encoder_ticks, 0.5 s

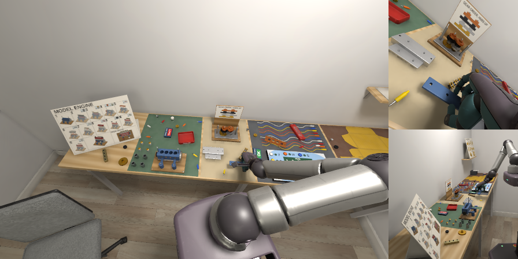R joints 94 69 39 128 3 -31 -67, 334 -241 55, 2 0 -100, 94 -35 2, 13, tips 17 27 107, 17 66 108, 6 45 62, -10 43 56, -22 42 50. Torso joints 858. Base. Camera 14 132 879, 61 -16 -78, -25 -97 0
3116,2836,2487,3503,2085,1693,1284,13,17,27,107,17,66,108,6,45,62,-10,43,56,-22,42,50,858,0,0,2048

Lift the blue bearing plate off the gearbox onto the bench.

3109,2955,2441,3439,2011,1657,1279,0,17,31,104,18,59,105,6,45,62,-10,43,56,-22,41,51,859,0,0,2048
